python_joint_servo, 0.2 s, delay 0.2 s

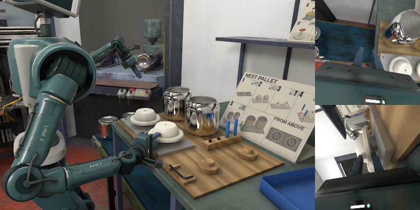R joints -37 26 3 122 -51 21 -18, 366 -205 61, 85 53 -1, -1 -1 -100, 27. L joints 55 56 -38 118 -120 94 39, 502 270 218, 52 -6 -85, -11 -99 1, 24. Torso joints 457. Base. Camera -56 -995 497, 45 84 -31, 88 -47 0
right.servo_j([-0.646, 0.454, 0.046, 2.125, -0.893, 0.374, -0.314])
right.gripper.move(0.027)
left.servo_j([0.953, 0.969, -0.655, 2.055, -2.091, 1.637, 0.681])
left.gripper.move(0.024)
torso.move(0.457)
base.move(0.000, 0.000, 0.000)

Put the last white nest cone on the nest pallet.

right.servo_j([-0.689, 0.587, 0.020, 2.176, -0.917, 0.255, -0.223])
